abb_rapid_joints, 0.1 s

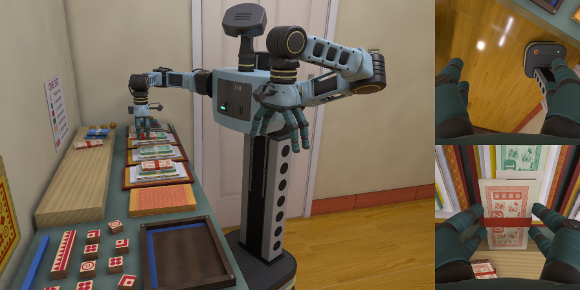R joints 82 81 -77 130 91 -94 -19, 367 -296 58, 2 -1 -100, 39 92 0, 60, tips 19 -38 131, 19 38 131, -19 38 131, -19 -38 131. L joints 11 112 9 102 -63 104 -75, 367 435 235, 0 0 -100, 0 -100 0, 112, tips 19 66 131, 19 -66 131, -19 -66 131, -19 66 131. Torso joints 622. Base. Camera 933 881 472, -60 -72 -34, -77 64 1
T_ROB_R: MoveAbsJ [81.8,81.1,-77.5,129.8,90.8,-93.9,-18.7], vmax, fine, tool0;
T_ROB_R: g_MoveTo 59.8;
T_ROB_R: Set_thumb [18.6,-37.6,131.0];
T_ROB_R: Set_index [18.6,38.4,131.1];
T_ROB_R: Set_middle [-18.6,38.2,131.0];
T_ROB_R: Set_ring [-18.6,-37.8,131.0];
T_ROB_L: MoveAbsJ [11.0,112.4,8.8,102.5,-63.2,103.8,-74.6], vmax, fine, tool0;
T_ROB_L: g_MoveTo 111.7;
T_ROB_L: Set_thumb [18.6,66.1,131.0];
T_ROB_L: Set_index [18.6,-66.1,131.0];
T_ROB_L: Set_middle [-18.6,-66.1,131.0];
T_ROB_L: Set_ring [-18.6,66.1,131.0];
Set_torso [621.6];
Set_base [0.0,0.0,0.0];

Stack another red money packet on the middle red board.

T_ROB_R: MoveAbsJ [77.8,81.1,-80.1,138.3,86.7,-89.5,-8.8], vmax, fine, tool0;
T_ROB_R: g_MoveTo 45.0;
T_ROB_R: Set_thumb [18.6,-33.3,130.2];
T_ROB_R: Set_index [18.6,30.3,130.4];
T_ROB_R: Set_middle [-18.6,30.0,130.2];
T_ROB_R: Set_ring [-18.6,-29.6,130.2];
T_ROB_L: MoveAbsJ [10.9,112.4,8.8,102.5,-63.2,103.7,-74.6], vmax, fine, tool0;
Set_base [0.1,0.2,0.0];
